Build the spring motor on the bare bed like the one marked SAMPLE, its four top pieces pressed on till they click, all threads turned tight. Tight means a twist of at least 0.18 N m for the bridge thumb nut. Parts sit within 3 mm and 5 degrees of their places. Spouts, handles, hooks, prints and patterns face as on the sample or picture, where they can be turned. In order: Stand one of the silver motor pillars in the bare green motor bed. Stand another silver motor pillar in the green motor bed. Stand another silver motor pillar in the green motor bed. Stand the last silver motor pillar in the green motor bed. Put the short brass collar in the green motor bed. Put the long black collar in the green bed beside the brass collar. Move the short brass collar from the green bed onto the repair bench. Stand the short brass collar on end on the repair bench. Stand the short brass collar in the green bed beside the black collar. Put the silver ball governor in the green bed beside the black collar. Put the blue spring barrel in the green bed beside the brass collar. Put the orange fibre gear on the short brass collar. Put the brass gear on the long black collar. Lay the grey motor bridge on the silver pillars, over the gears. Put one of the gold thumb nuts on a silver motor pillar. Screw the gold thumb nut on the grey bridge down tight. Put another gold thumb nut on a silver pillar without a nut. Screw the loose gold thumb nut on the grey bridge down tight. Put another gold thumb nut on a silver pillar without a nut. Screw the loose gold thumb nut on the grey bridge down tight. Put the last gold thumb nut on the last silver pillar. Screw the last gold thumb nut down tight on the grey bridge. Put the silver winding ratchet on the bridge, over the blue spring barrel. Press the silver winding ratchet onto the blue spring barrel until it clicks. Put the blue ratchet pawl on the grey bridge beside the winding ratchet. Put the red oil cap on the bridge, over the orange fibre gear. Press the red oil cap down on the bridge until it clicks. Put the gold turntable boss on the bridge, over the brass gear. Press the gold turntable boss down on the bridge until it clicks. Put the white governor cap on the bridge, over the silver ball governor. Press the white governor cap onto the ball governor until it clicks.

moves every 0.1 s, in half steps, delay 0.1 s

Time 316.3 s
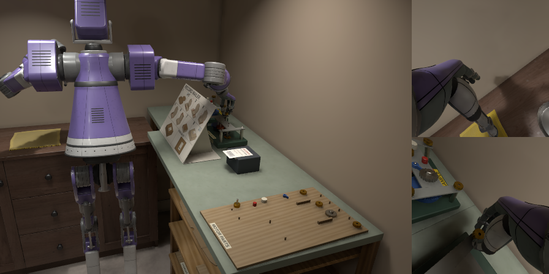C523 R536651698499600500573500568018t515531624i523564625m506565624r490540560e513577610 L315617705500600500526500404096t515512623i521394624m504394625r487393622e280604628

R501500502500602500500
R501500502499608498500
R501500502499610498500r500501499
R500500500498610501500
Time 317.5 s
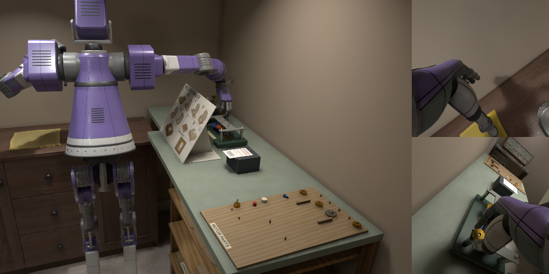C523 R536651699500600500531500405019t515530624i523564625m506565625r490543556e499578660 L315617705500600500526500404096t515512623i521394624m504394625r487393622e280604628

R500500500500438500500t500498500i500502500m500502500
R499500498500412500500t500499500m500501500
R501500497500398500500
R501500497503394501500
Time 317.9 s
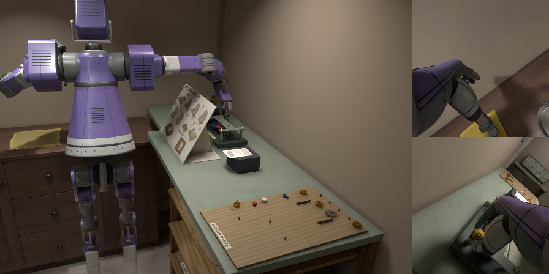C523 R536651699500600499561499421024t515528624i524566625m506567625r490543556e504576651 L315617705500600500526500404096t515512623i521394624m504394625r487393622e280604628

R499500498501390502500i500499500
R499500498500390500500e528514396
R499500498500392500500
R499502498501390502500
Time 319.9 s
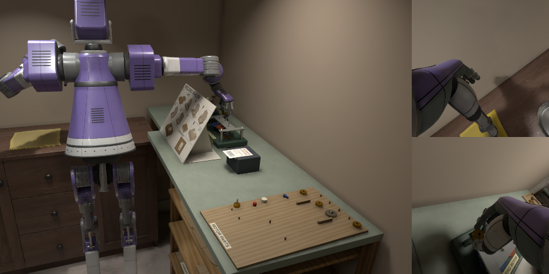C523 R536651698500600500582500443018t514530624i524564625m507563625r490542557e507577645 L315617705500600500526500404096t515512623i521394624m504394625r487393622e280604628

R501500502499584498500t502507498i499496499m500498499
R500502500497554499500t501502499i500498499m500499499
R501502502500520500500t500499500i500500499m500500499r500499501
R502500499500474500500t500499500i500501500m500501500
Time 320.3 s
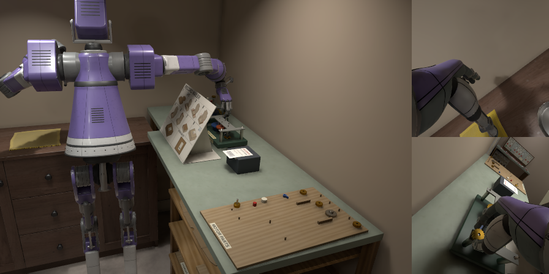C523 R536651699500600500532500405019t514530624i524564625m506564625r490543556e499578660 L315617705500600500526500404096t515512623i521394624m504394625r487393622e280604628

R502500499500438500500t500498500i500502500m500502500
R500500500500412500500i500502500
R500500500500398500500t500499500
R499500498500390500500m500501500
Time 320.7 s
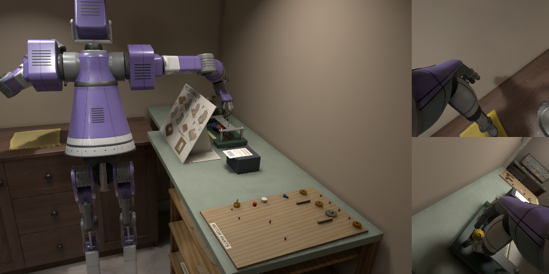C523 R536651699500600500560500420024t514527624i524567625m506566625r490542557e504576651 L315617705500600500526500404096t515512623i521394624m504394625r487393622e280604628

R499500498501390502500e532512396
R499500498501394502500
R499500498500394500500r500499504e519518392
R499498498500390500500t500499500r500499505
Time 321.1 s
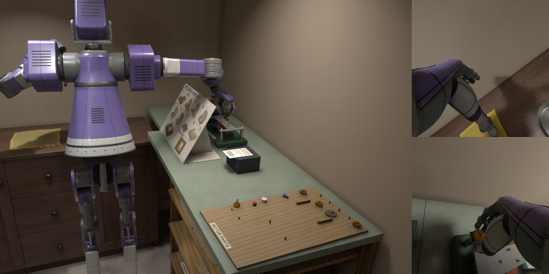C523 R536651698500600500599500484025t514527624i524567625m506567625r490542557e511578631 L315618705500600499526499404096t515512623i521394624m504394625r487393622e280605628

R499502498501392502500m500501500r500499506
R502504496500402500500t501499500i499500500r500500505
R503500498503418501500t501502500i499498500m500498500r500500505e498500443
R503498501503448501500i499500500m500499500r500500503
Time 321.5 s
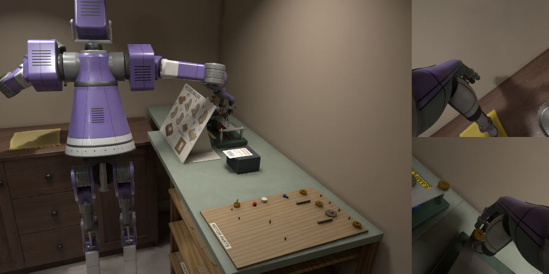C523 R536651698500600499583501555026t514526624i524567625m506568625r490540563e513579613 L315617705500600500526500404096t515512623i521394624m504394625r487393622e280604628

R502500499501476502500t501507499i500497500m500497500r500500499
R500502500500494500500t500502500r500500501
Rt500504499i500498500r500500499
Rt501510497i499496499m500496498r500500498
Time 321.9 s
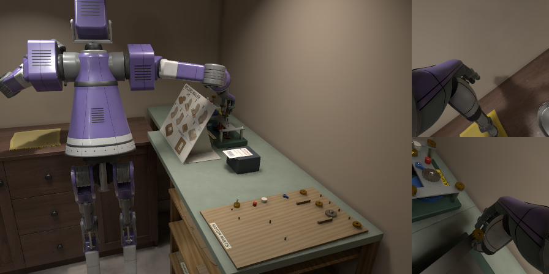C523 R536651698500600500567500574021t515529624i524566625m506566625r490540565e513579608 L315617705500600500526500404096t515512623i521394624m504394625r487393622e280604628

Rt501516495i499494498m500494497
R500500500500506500500t501515496r500500497
R500500500498534501500i499493498m500493498r500500497
R501500502498566501500
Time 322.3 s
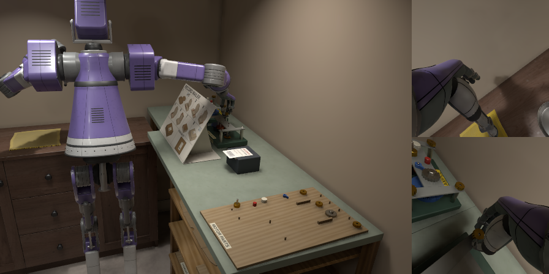C523 R536651698500600500568500574019t516530623i523565625m506565624r490540563e513579609 L315617705500600500526500404096t515512623i521394624m504394625r487393622e280604628

R501502502500592500500t501514496r500500497
R501502502500602500500e499504578
R501500502500608500500r500501497
R501500502500608500500
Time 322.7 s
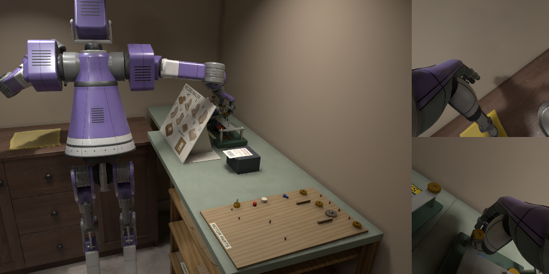C523 R535651698500600500594500533019t515530624i523564625m506565625r490540560e513579620 L315617705500600500526500404096t515512623i521394624m504394625r487393622e280604628

R500502500497610499500
R500502500497610499500r500501498
R502502499498608501500
R502502499500608500500
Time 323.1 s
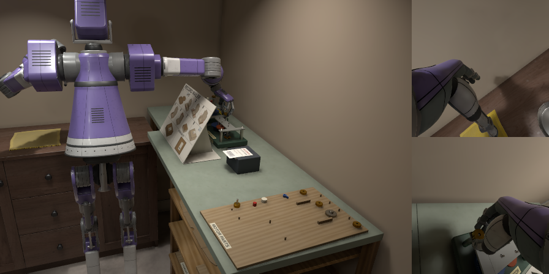C523 R536651699500600500587500451018t515530624i523564625m506564625r490542557e509577641 L315617705500600500526500404096t515512623i521394624m504394625r487393622e280604628

R500502500500596500500
R500502500499582498500t502512497i499496499m500495498r500501500e457506576
R500502500500550500500t500504499i500499499m500498499r500501500
R500500500500518500500t500499500i500501500m500501500r500499500
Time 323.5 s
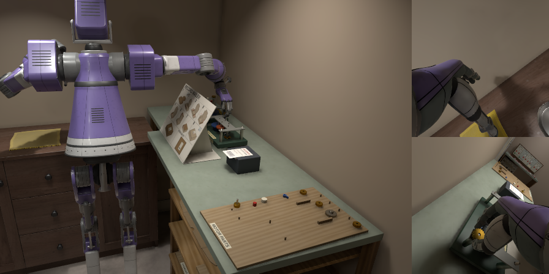C523 R536651699500600500536500407019t515530624i523564625m506564624r490542556e500577658 L315617705500600500526500404096t515512623i521394624m504394625r487393622e280604628

R502500499500474500500i500501500m500501500r500499500
R502500499500438500500t500499500i500501500m500502500
R499500498500410500500i500501500m500501500
R499500498501398502500t499500500
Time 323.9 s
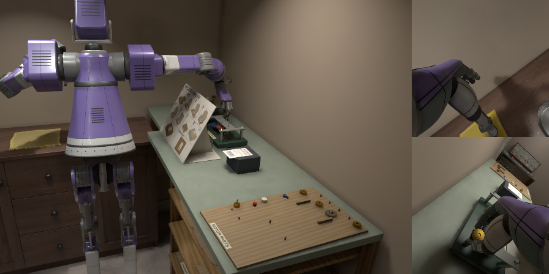C523 R536651699500600500546500411023t516528624i524565625m507566625r490542556e502576655 L315617705500600500526500404096t515512623i521394624m504394625r487393622e280604628

R499500498501390502500
R500500500502390499500
R500500500502392499500i500499500e527520394
R499500498500394500500
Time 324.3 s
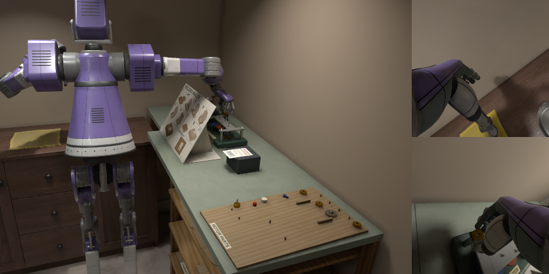C523 R536651698500600500594500467024t515527624i524566625m507567625r490542556e510577636 L315617705500600500526500404096t515512623i521394624m504394625r487393622e280604628

R499502498501390502500
R501500497501394502500e504510406
R501500497500402500500
R502500499502416499500t500502500i500502500m500499500r500498510
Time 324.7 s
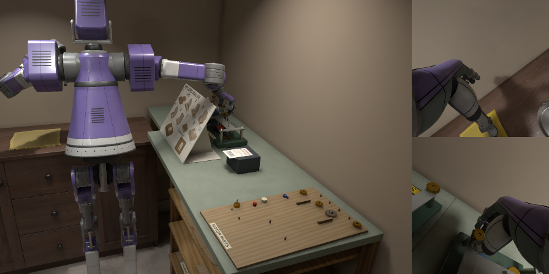C523 R536651698500600499592501540023t515528624i524566625m506567625r490542556e513580616 L315617705500600500526500404096t515512623i521394624m504394625r487393622e280604628

R502502499503446501500t500503499i499500500
R502500499501482502500t501509498i499496499m500497499r500499506
R500500500501528502500t502514496i499493499m500494498r500501498
R499500503500566500500t501512497r500500497e501510537
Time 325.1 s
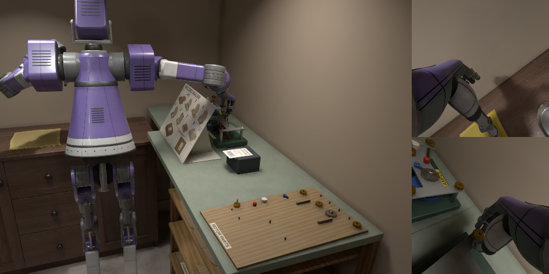C523 R536651698500600500569500573021t515530624i523567625m506566625r490540565e512579608 L315617705500600500526500404096t515512623i521394624m504394625r487393622e280604628

R499500503500590500500i499493499r500500497
R499500503500604500500t502513496i499493498r500500497
R501500502500610500500t503514496i499492498m499494498
R501500502498608501500t504515496r500501497
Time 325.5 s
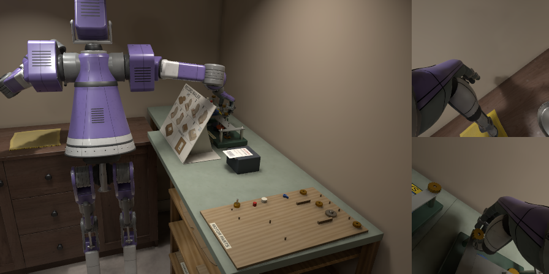C523 R535651698499600500597501525018t513531623i523565625m507565624r490540561e513580619 L315617705500600500526500404096t515512623i521394624m504394625r487393622e280604628

R501500502498608501500r500501497
R501500502497610499500
R503500501497610499500
R503502501497608499500r500501499
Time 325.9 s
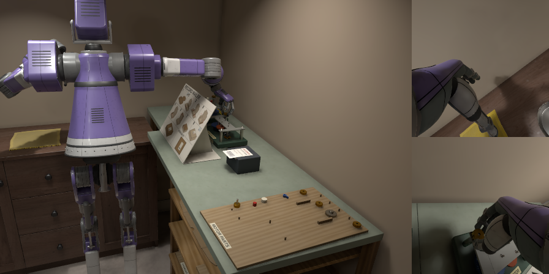C523 R535651698499600501587501451018t513531624i523565625m506564624r490541557e509577640 L315617705500600500526500404096t515512623i521394624m504394625r487393622e280604628

R500502500497598499500
R500502500500584500500t503512497i499494499m500496499
R500502500500554500500t501504499i500498500m500499500
R502500499500518500500t500499500i500501500m500501500r500499501
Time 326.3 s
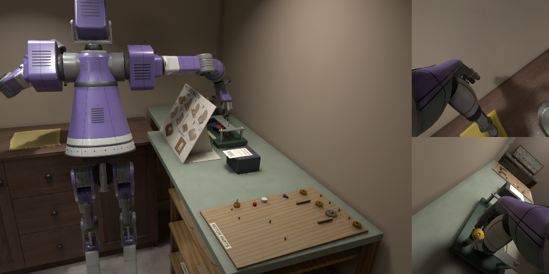C523 R536651699500600500543500410018t514531624i523565625m506563624r490542556e501578657 L315617705500600500526500404096t515512623i521394624m504394625r487393622e280604628

R502500499500474500500t500498500m500501500
R502502499500438500500t500498500i500502500m500502500e529484452
R500502500500412500500
R499500498500398500500i500501500
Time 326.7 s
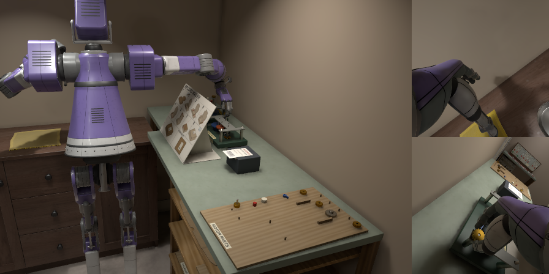C523 R536651699500600500546500411022t513528624i524566625m506565624r490541557e502577655 L315617705500600500526500404096t515512623i521394624m504394625r487393622e280604628

R499500498500392500500i500499500
R499498498501392502500m500499500
R499500498501392502500e526512397
R499500498502394499500t500499500r500500501
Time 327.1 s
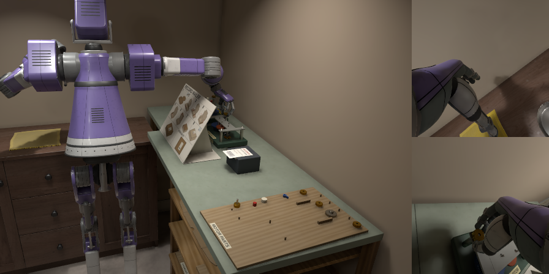C523 R536651698500600499594500467023t513528624i524567625m506566624r490541557e510577636 L315617705500600500526500404096t515512623i521394624m504394625r487393622e280604628

R500500500502394499500e510514398
R502500499501392502500i500501500
R502500499501400502500
R502498499501416502500t502502500i500499500m501502501r500499508
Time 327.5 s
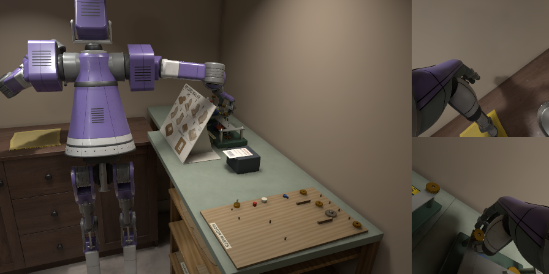C523 R536652698500600499592501540024t513527624i524567626m506565624r490541558e513579616 L315617705500600500526500404096t515512623i521394624m504394625r487393622e280604628

R500500500502450499500t502503500i500497500m501500501
R500500500502476499500t502508498i499495499m500497499r500500505e498502482
Rt502514497i499493498m500493498r500501498
Rt502516495i499492497m500492497r500500497
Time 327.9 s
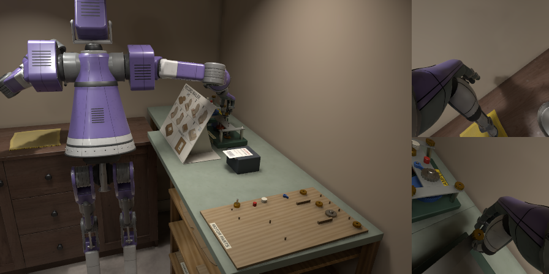C523 R536651698500600500568500573022t515528624i524566626m506566625r490540565e512578609 L315617705500600500526500404096t515512623i521394624m504394625r487393622e280604628

Ri499492498r500500497
Ri499491498r500500497
R501500502498506501500t501515496
R501500502498534501500r500500497
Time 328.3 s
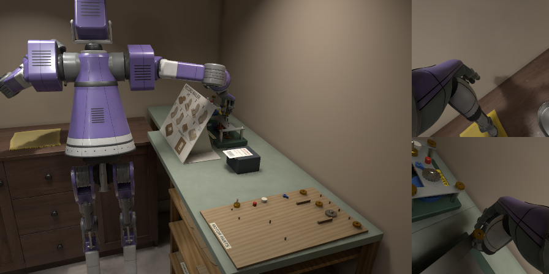C523 R536651698500600500567500574019t515530624i524564625m507565625r490541561e512579608 L315617705500600500526500404096t515512623i521394624m504394625r487393622e280604628

R500500500500566500500
R500500500500592500500i499493498r500501497
R501500502500602500500t502514496
R501500502500606500500t502512497i499494498m499494498
